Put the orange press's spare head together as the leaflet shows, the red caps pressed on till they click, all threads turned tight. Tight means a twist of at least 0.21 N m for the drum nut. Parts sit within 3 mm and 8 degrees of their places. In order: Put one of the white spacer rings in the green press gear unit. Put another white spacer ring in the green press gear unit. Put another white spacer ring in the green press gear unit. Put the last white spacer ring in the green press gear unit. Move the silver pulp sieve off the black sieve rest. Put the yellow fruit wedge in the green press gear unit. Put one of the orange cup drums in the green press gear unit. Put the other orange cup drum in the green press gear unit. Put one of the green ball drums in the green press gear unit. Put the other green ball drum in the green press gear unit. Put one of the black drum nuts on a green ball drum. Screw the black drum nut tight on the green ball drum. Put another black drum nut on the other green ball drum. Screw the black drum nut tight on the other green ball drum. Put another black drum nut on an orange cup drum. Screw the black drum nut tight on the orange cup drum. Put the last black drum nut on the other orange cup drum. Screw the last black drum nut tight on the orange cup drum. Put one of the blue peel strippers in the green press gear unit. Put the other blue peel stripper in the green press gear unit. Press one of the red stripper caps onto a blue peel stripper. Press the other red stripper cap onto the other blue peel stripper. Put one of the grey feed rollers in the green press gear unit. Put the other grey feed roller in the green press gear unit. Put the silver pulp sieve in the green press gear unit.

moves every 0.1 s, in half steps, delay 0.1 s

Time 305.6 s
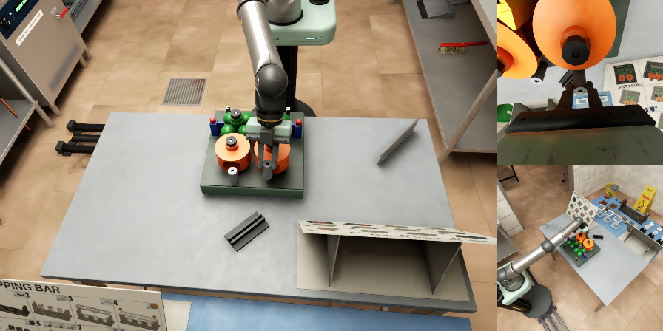C555 R499690381492590456598500481025e495630497

R500548500
R500552500e490520496
R500538500e493516499
R500520500e499508499
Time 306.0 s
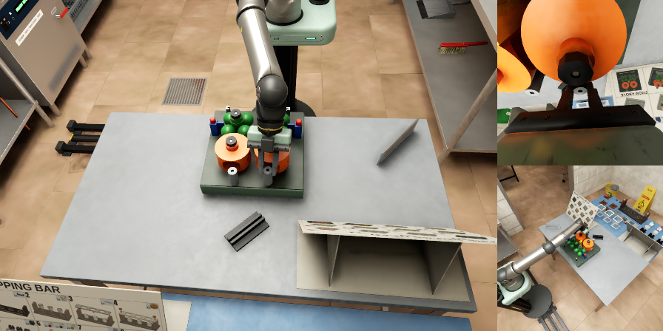C555 R499698381492590456598500481025e494633496

Re500502500
hold
hold
R500502500500500500517
hold
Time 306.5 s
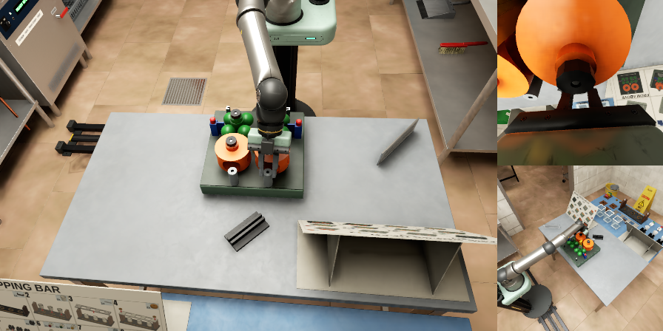C555 R499700381492590456598500481027e493634496

R500500500
hold
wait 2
R500472500
R506446503500500500486
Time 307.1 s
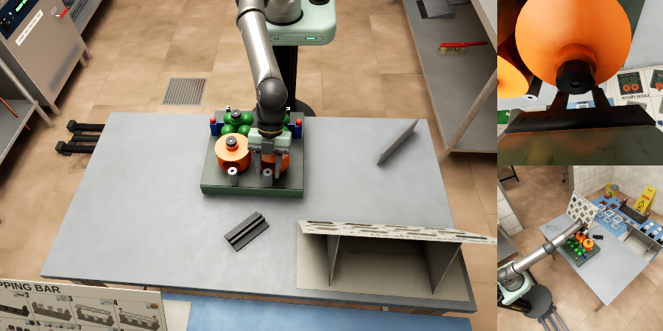C555 R499698381492590456598500481042e494633496

R537440516503496500500
R573454532508490500500e511464511
R598476542511486500500
R608498547513484498500
